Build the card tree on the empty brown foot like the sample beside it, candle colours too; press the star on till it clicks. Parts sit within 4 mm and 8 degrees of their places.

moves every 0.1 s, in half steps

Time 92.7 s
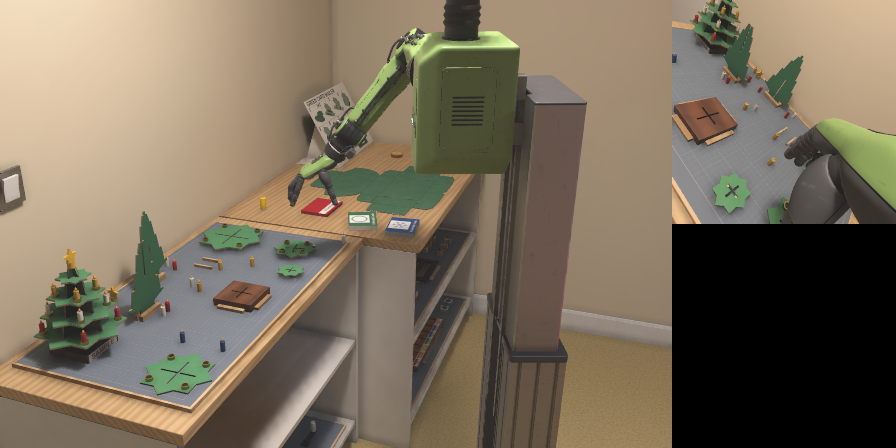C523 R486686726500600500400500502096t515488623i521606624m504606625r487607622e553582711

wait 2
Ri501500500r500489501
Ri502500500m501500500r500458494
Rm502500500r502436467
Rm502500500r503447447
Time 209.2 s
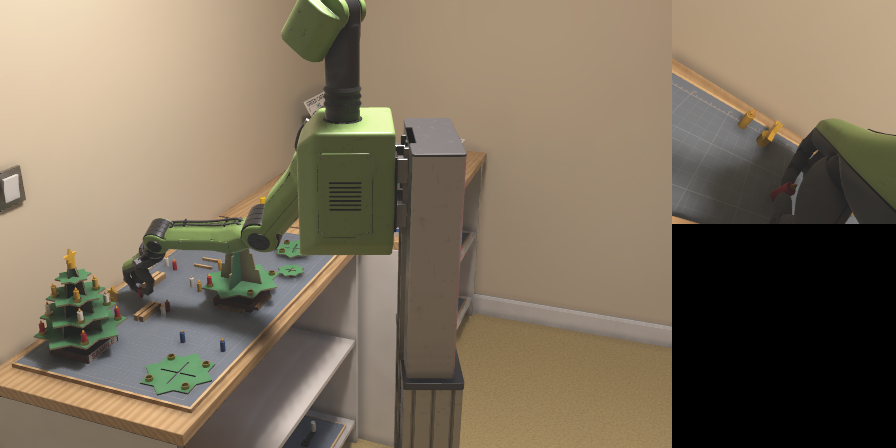C523 R373732682506599510420499561001t518534606i519557608m507544565r490541559e459671642

R581466540504524499500
R596464540507526500500
R604460530507526500500
R605454517507526500500
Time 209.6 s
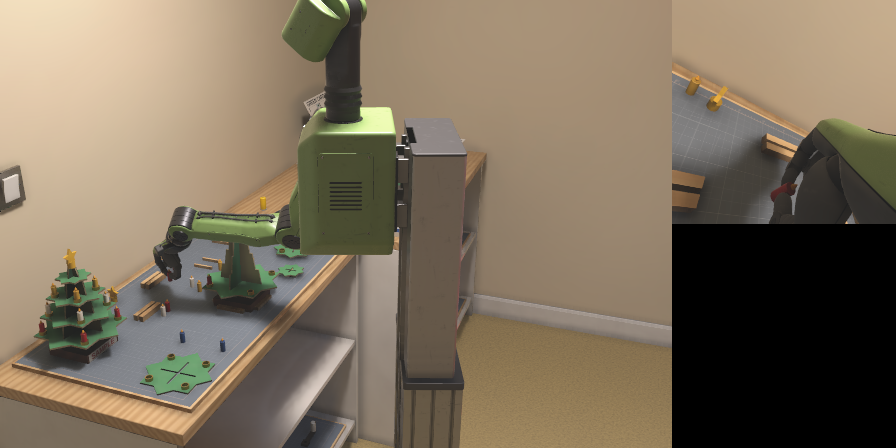C523 R393724689508599513433496574002t518534606i519557608m507545565r490542558e477674651

R602452502507524500500
R595452492508520502500
R581458485506516501500
R564466481506512501500
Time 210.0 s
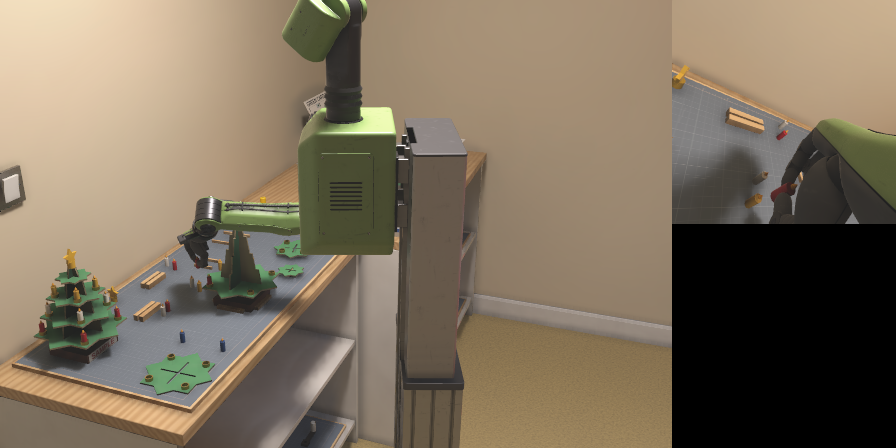C523 R412714688508598517443491582002t518534606i519557608m507545565r490542558e495671660

R542478484503508501500
R524486489502504499500
R511494495
hold
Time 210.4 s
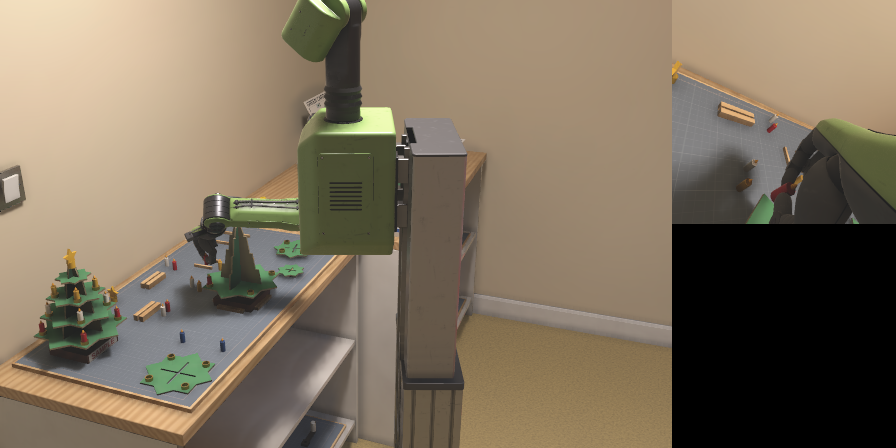C523 R416712686509598518445489583002t518534606i519557608m507545565r490542558e501668663

hold
hold
R499496498
R500484500e499484498
R500466500e500466500
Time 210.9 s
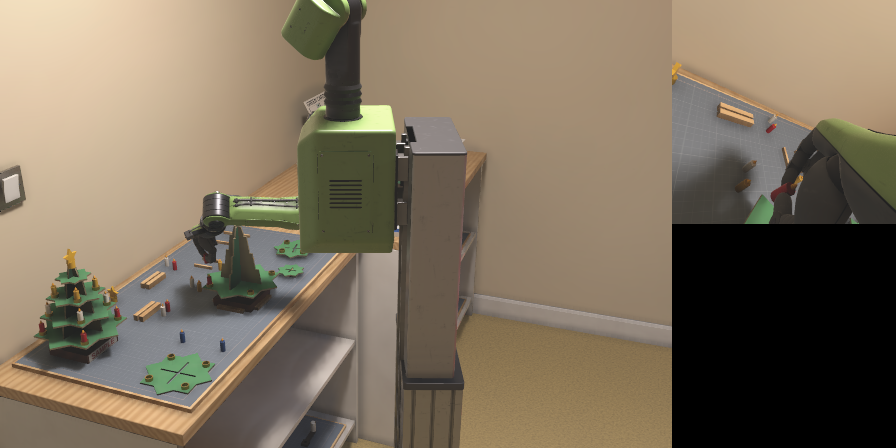C523 R416710686509598518445490583002t518534606i519557608m507545565r490542558e500668663

R500452500e500452500
R500444500e499452503
R500442500e499450503
R501446502e499450503
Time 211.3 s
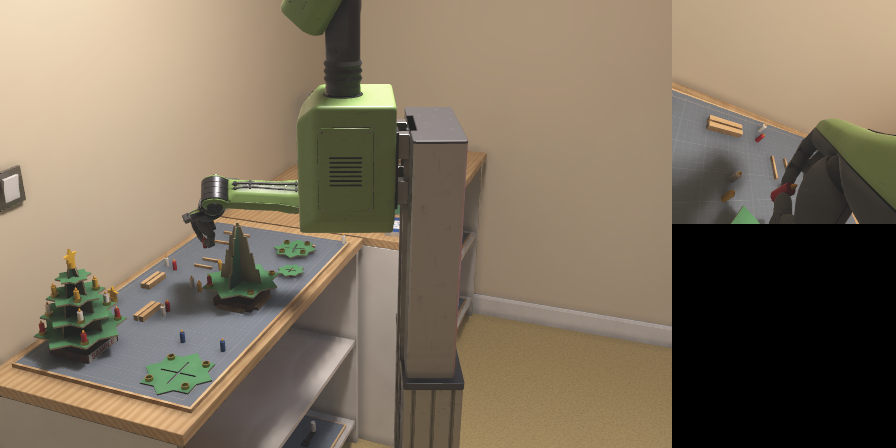C523 R416700686509598519445489583002t518534606i519557608m507545565r490542558e500657663

R501452502e501452502
R500462500e502456499
R500478500e501470497
Re502490499
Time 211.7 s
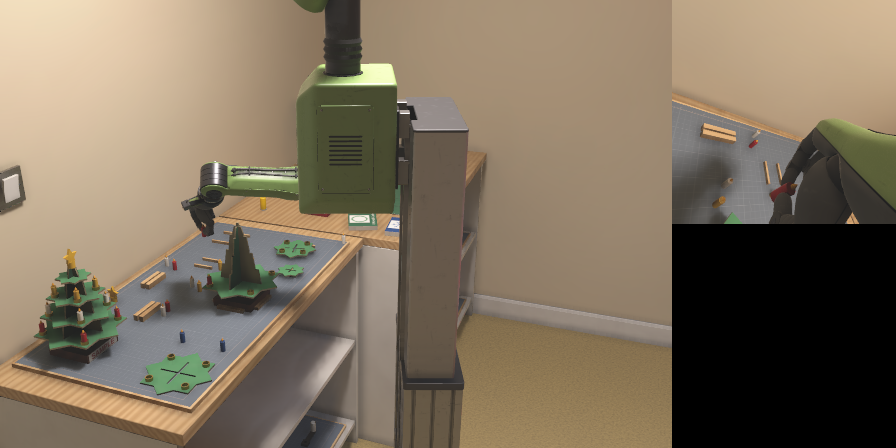C523 R416692686509598518445490583002t518534606i519557608m507545565r490542558e500648663

hold
hold
hold
R502498499
R509494506501504502500
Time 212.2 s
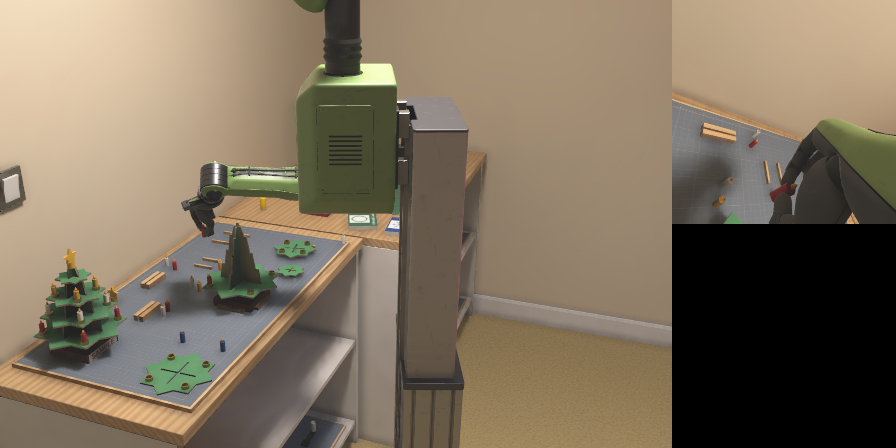C523 R416692686509598518445490583002t518534606i519557608m507545565r490542558e500648663

R520490516505508504500
R538480532509514506500
R556472545514518510500
R572464551517524515500
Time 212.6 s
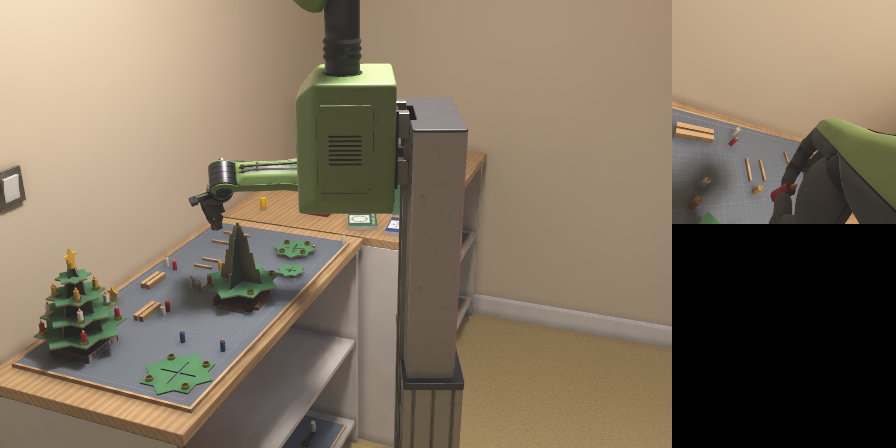C523 R422689691507597522452484586002t518534606i519557608m507545565r490542558e506641670

R581468547517526518500
R587496533511528517500
R588532516502528511500
R579566500492526503500
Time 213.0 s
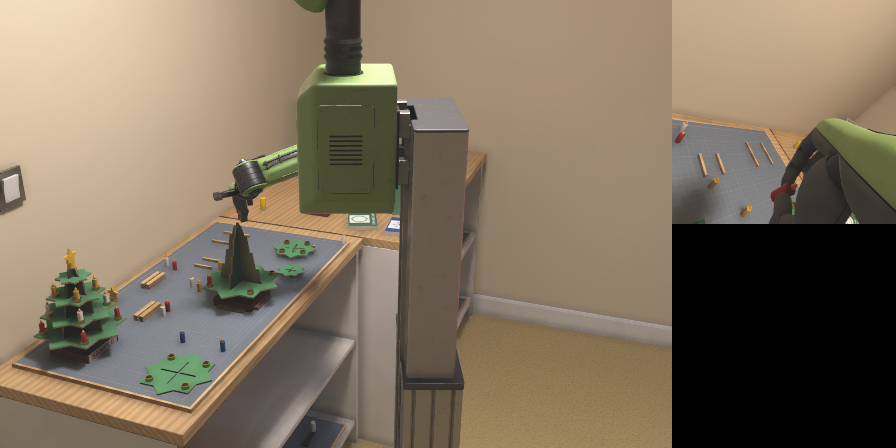C523 R441687699501595530473472592002t518534606i519557608m507545565r490542558e516625680

R567584489486522497500
R557592477481518493500
R548588471480516492500
R538576467483512492500
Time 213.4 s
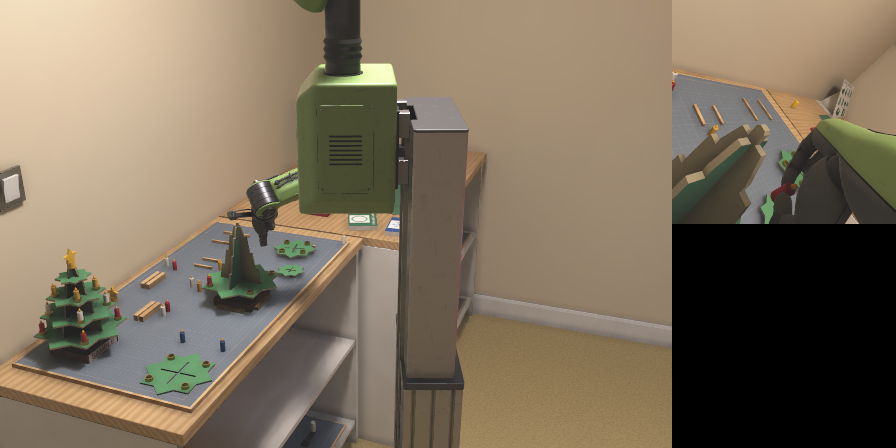C523 R453705695507598518485484598002t518534606i519557608m507545565r490542558e522634672

R529560471487508494500
R519540478491504497500
R512524485495504496500
R504512492
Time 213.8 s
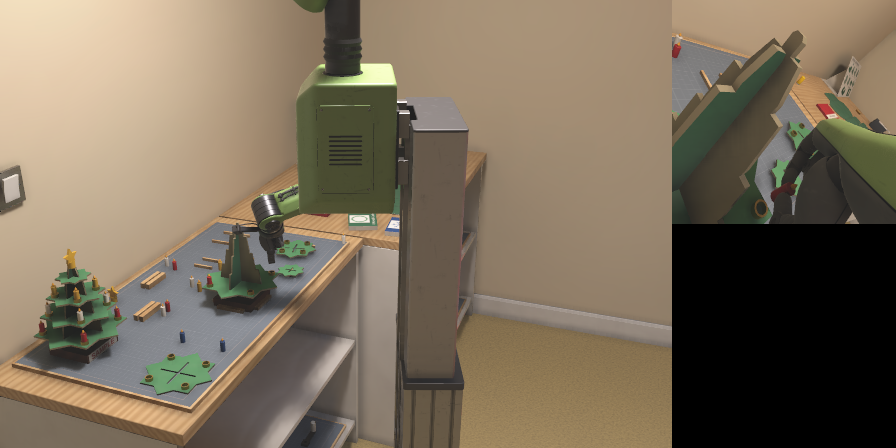C523 R458714691511599510489491599002t518534606i519557608m507545565r490542558e524640666

hold
hold
hold
R501510502498496501500
R501520502495494503500
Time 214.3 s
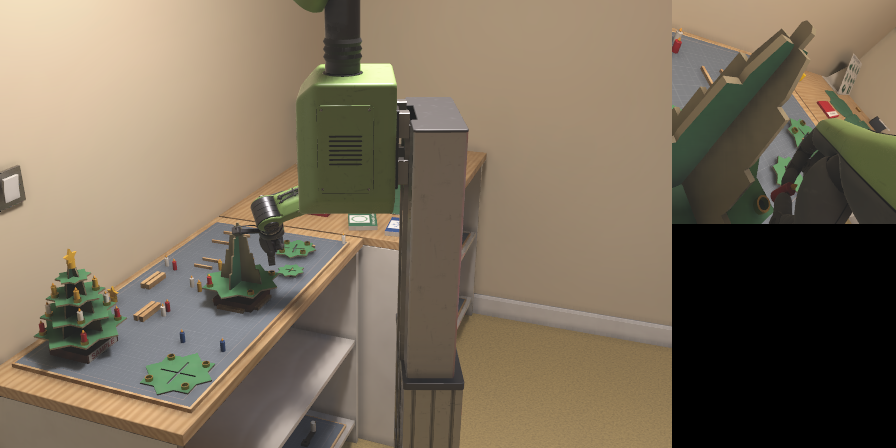C523 R458715690512599509490492599002t518534606i519557608m507545565r490542558e524641666

R501524502
R500520500497502502500
R500520500497504499500
R500520500497504499500
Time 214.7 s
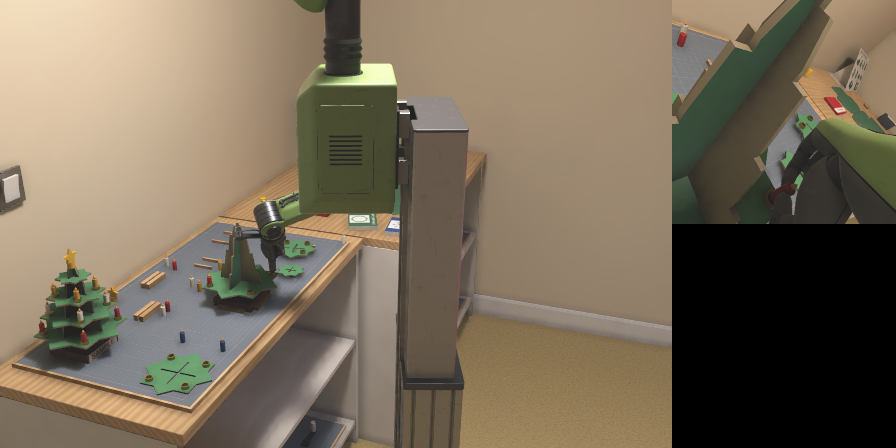C523 R459720690511599506489495599002t518534606i519557608m507545565r490542558e525643664

R500514500
hold
hold
hold
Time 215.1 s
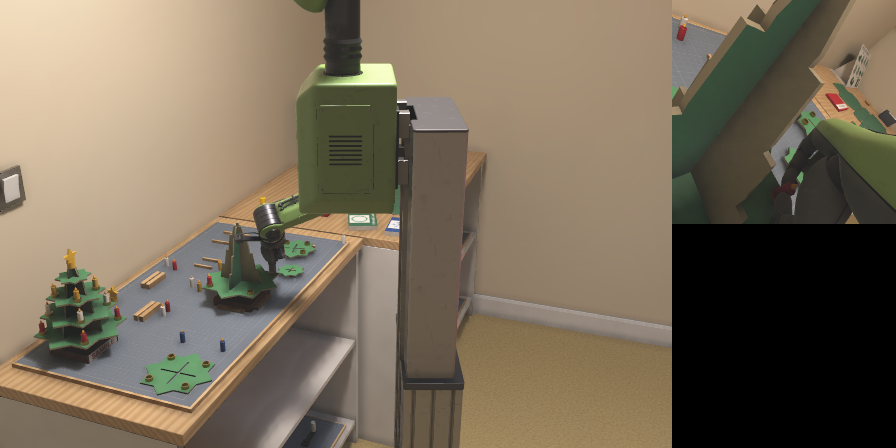C523 R459722691511599505490496599002t518534606i519557608m507545565r490542558e524644663

R499498498500502500500t500502499i500498499
Rt500500499i500499500
Rt500498500i500502500
Rt500497500i500503500
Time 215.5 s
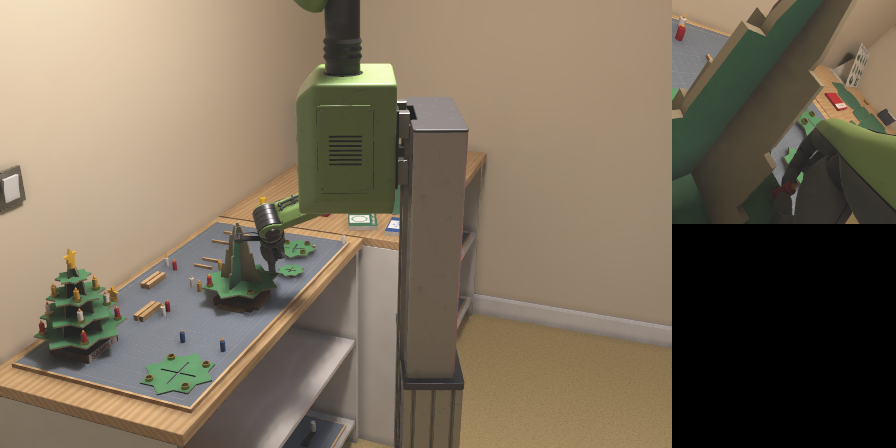C523 R458722690511599505491496599003t518534606i519558608m507545565r490542558e524644663

Rt500496501i500504500
Rt500494501i499507500m500499502r500499502
Rt500497500m500499505r500499505
Rm500499507r500499506
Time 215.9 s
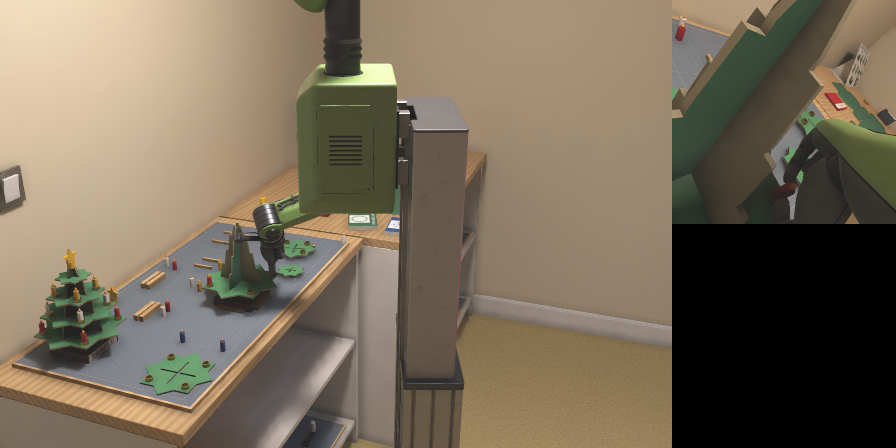C523 R458722690511599505491496599011t518528607i518564608m507544567r490541560e524644663

Rr500499505
Rm500500504r500500503
R500494500m500500503r500500502
R500482500503500501500
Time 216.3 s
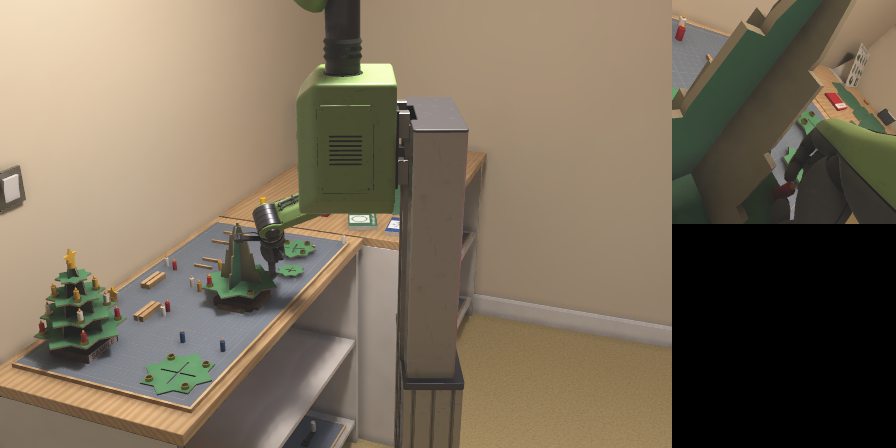C523 R458722690511599505491496599011t518528606i518566608m507544573r490540565e524644663

R506464491504494499500t499499501i499501500
R516446477505482497500
R527434458506472494500i500501500
R534430439502466492500
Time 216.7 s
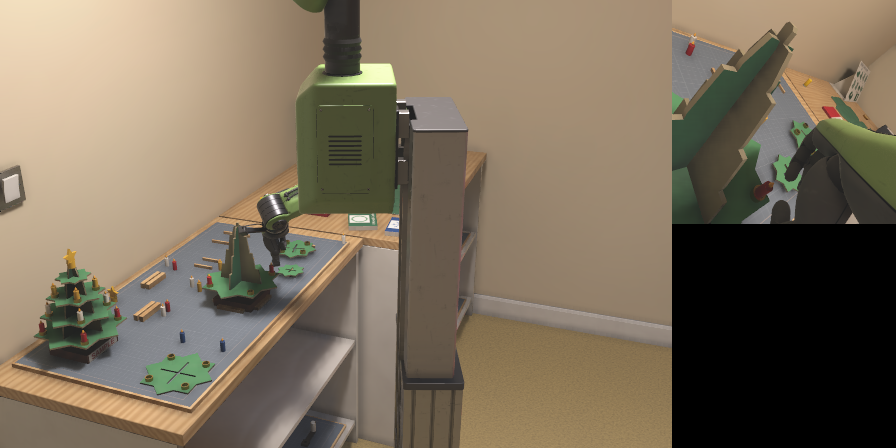C523 R461712686512599510480493598013t517527607i517567608m507544574r490540566e528635669

R538434424498464489500
R541440417494464487500
R539450421492468488500
R534460432492474488500
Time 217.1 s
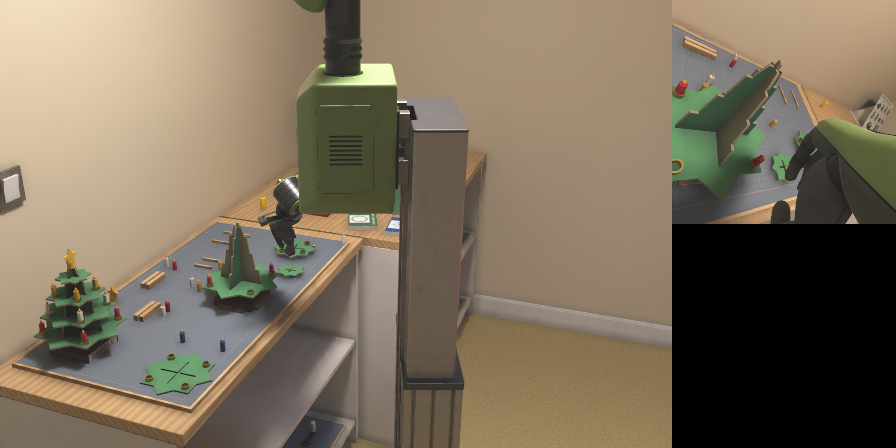C523 R469699671516598510456498590013t517527607i518567608m507544574r490540566e531620677

R526472449494482492500
R518484466494488494500
R511492481
R506498491499498498500
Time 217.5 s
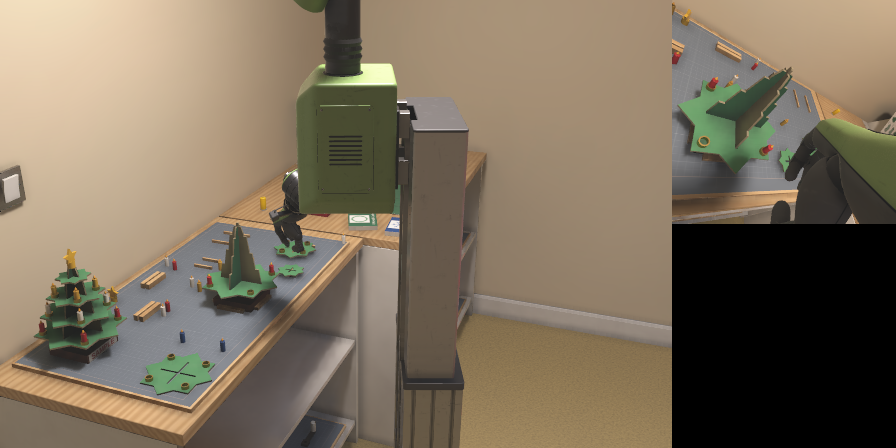C523 R474694663520598509447503585013t517527607i518567608m507544574r490540566e531615679

hold
hold
hold
R499496498
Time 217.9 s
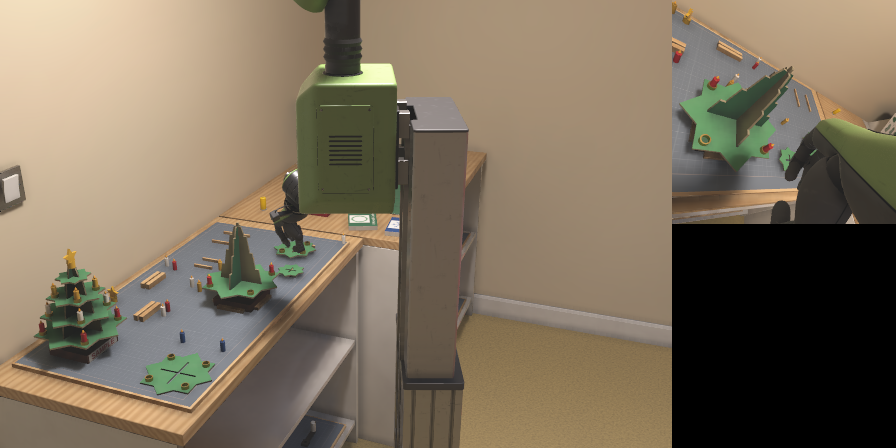C523 R474694663520598509447503585013t517527607i518567608m507544574r490540566e532615679

R499482498e498480501
R500464500e497462502
R500454500e498450501
R500458500e502456499
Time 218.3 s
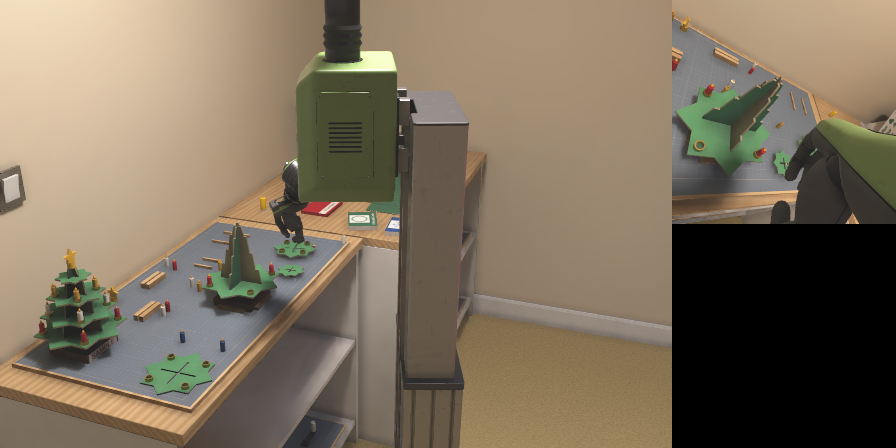C523 R474687663520598509447503585013t517527607i518567608m507544574r490540566e531609679

R500470500e502468499
Re502486499
hold
hold
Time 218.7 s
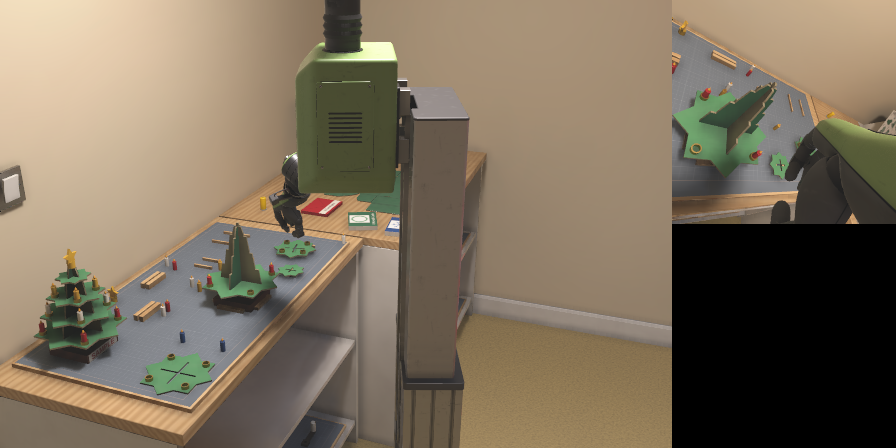C523 R474684663520598509447503585013t517527607i518567608m507544574r490540566e531605679

hold
hold
B500500503
B500500509
B500500519
